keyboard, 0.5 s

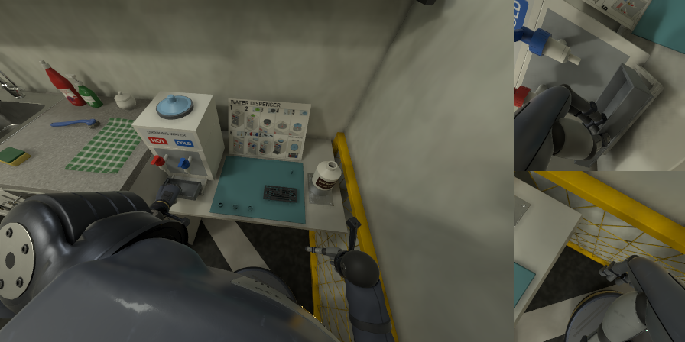R 222 643 122, -49 81 32, 85 53 -4, 96, tips 15 -12 123, 21 106 124, 4 106 125, -13 107 122, -28 104 102. L -361 691 365, -30 87 38, -24 32 -92, 0, tips 15 -41 124, 23 -53 125, 6 -54 125, -10 -42 56, -22 -42 51. Base. Head 28 54. Camera 763, 0 81 59, 100 0 0

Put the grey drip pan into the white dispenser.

L> a1 f4 w5
